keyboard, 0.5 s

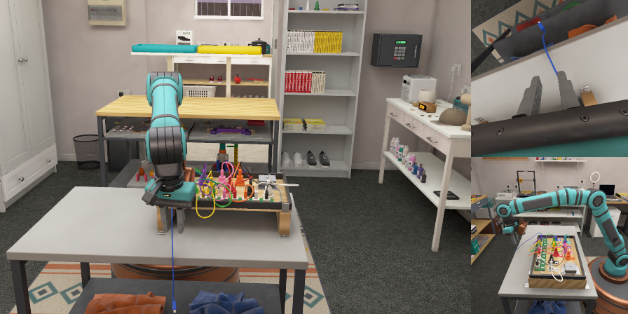R -143 490 1014, 3 98 18, -98 0 18, 26. Camera 568, 1 29 96, 100 -2 0

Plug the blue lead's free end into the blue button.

> a1 f6 s1
